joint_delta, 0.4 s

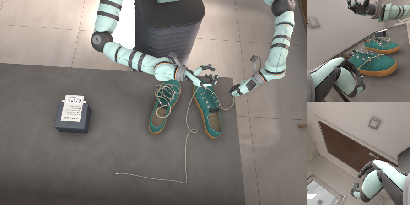R joints 49 38 -44 95 39 9 115, 561 4 282, -5 94 34, 100 5 0, 6, tips 15 26 91, 15 53 92, 5 36 62. L joints 60 50 -58 72 136 -57 -17, 558 139 60, -25 -41 -88, -66 74 -16, 0, tips 15 -32 91, 16 -44 92, 5 -37 55. Torso joints 250. Base. Camera 917 -356 1014, -36 14 -92, 23 97 6

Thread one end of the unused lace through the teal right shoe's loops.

R500500500500500500500501t500499499i500500499m500500500 L437549550594508636551500t501496498i500503498m500500500 B500500500
